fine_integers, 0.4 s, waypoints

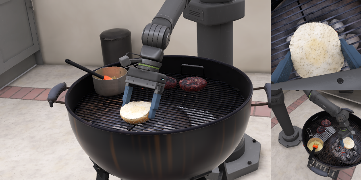R 591 -701 731, 20 -45 -87, -91 -42 0, 90. Camera 1610 -1156 1293, -84 37 -41, 44 89 -9
59133,-70102,73082,23537,-15097,6200,9034

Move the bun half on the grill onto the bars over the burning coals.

59289,-70204,72581,23667,-14822,6382,9000
